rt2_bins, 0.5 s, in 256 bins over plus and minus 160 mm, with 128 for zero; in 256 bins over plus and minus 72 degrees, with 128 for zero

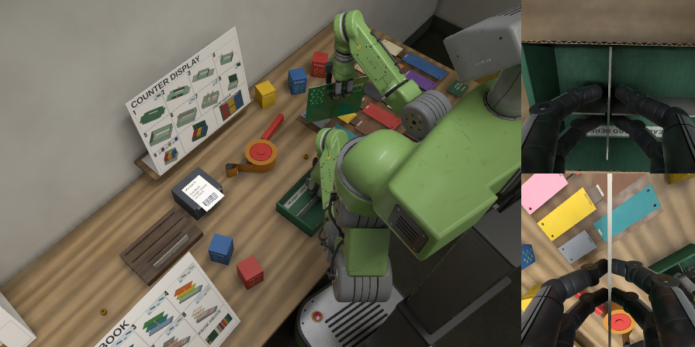R 541 -153 230, 1 0 -100, -96 29 -1, 0, tips 18 -4 146, 18 7 145, -18 6 146, -18 -5 146. L 359 16 39, 0 0 -100, -26 97 0, 13, tips 18 15 146, 18 -15 146, -18 -14 146, -18 15 146. Base. Camera -158 577 1272, 46 -29 -84, -55 -84 -1

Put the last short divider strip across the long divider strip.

0 128 128 128 128 128 128 255 128 128 128 128 128 128 128 128 128 128 128 128 135 142 176 128 128 149 228 128 128 129 128 128 128 128 128 128 128 128 128 128 128 128
